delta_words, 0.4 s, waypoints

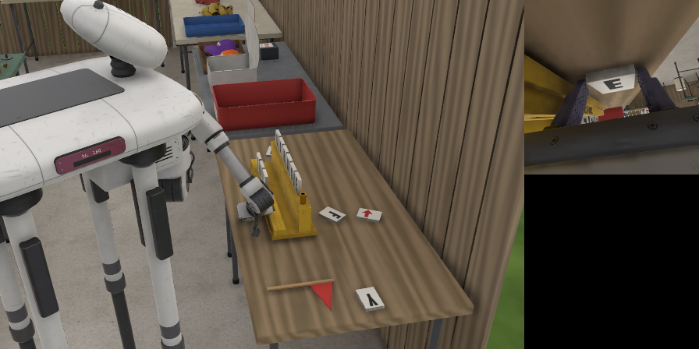R -61 1102 1601, -18 71 68, -96 0 -26, 63. Base. Camera 1120, -1 51 86, 100 2 0

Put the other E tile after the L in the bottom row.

R up 6 close 18 B500500500
